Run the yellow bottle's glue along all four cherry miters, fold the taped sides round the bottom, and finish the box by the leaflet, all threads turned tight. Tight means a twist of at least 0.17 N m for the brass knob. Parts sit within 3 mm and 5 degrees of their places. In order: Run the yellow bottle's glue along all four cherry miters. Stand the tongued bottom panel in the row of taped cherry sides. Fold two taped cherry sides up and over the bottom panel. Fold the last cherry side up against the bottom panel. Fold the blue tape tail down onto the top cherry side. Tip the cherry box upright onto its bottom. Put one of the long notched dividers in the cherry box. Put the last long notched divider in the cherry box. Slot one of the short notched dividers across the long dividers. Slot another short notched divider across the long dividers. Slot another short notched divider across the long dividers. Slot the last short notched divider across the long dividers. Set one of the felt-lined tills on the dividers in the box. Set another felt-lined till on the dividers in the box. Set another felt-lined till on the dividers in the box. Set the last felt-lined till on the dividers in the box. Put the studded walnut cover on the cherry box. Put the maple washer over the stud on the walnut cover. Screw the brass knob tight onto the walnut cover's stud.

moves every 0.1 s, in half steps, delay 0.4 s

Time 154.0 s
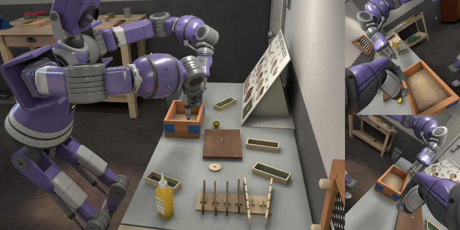C527 R507625495493600505521496598007t515530624i516561626m506543574r490540566e444569435 L516625537492600498521503598022t515471624i524435625m506434625r490460566e483577620

hold
hold
hold
hold
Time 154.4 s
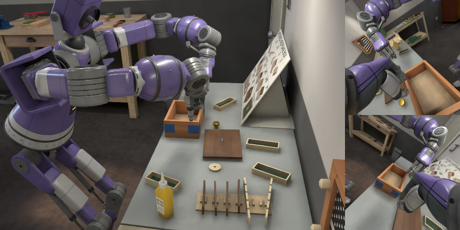C527 R508625493493600505521496598003t515533624i516559625m506544574r490540566e446569431 L517625535492600498521504598022t515471624i524435625m506434625r490460566e484577616

R502500496500502500500
R514504478500516500500
R527508456499530497500
R534508443499538497500
R534508443499540497500
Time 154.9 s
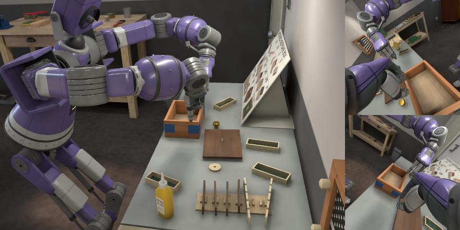C527 R508625493493600505521496598005t515532624i515560626m506544575r490540566e446569431 L517625535492600498521504598022t515471624i524435625m506434625r490460566e484577616

R533508445499540497500e483490489
R533510445499538497500
R535508446498538495500
R534510443497538496500
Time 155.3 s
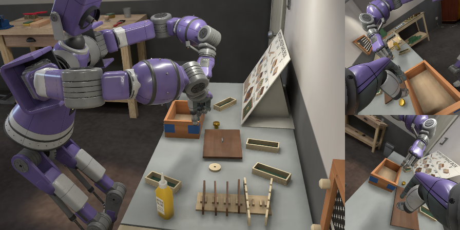C527 R513626485495600506538496592005t515532624i515561626m506544575r490540566e443570428 L517625535492600498521504598022t515471624i524435625m506434625r490460566e484577616

R533508445499538497500
R534510443499540497500
R536508444497540496500
R535508446497538496500
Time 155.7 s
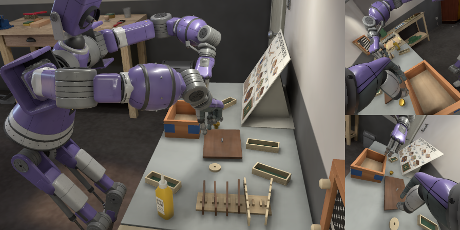C527 R521628474499600506563496578005t515532624i515561626m506544575r490540566e440568426 L517625535492600498521504598022t515471624i524435625m506434625r490460566e484577616

R535508446499538497500
R534510443499538497500e502506501
R534510443497538496500e506512501
R534510443497540496500e508514502
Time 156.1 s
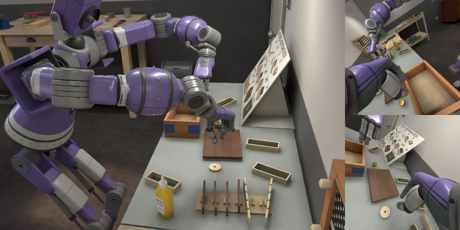C527 R528630462502600505582495557005t515532624i515561626m506544575r490540566e439568426 L517625535492600498521504598022t515471624i524435625m506434625r490460566e484577616

R535508449500538496500e514510507
R535508446500538496500e518510509
R535508446499538497500e519512512
R535508446497540496500e522514514
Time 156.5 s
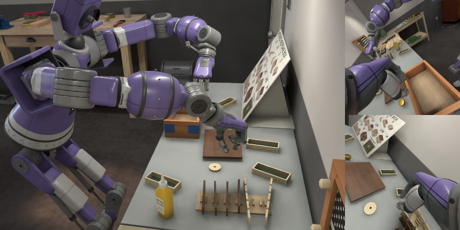C527 R535632450505600503595494532005t515532624i515561626m506544575r490540566e440569426 L517625535492600498521504598022t515471624i524435625m506434625r490460566e484577616

R533512445497540496500
R534508448497538496500
R535510446499538497500e534520526 Le501500498
R535512446499538497500e536528530
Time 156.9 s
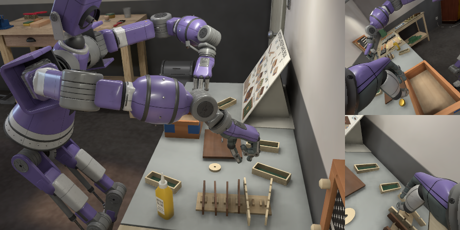C527 R543634439508600501600491505005t515532624i515561626m506544575r490540566e443571428 L517625535492600498521504598022t515471624i524435625m506434625r490460566e484577616

R528528454499532497500
R522538466497524496500
R512534481498514499500
R505510494
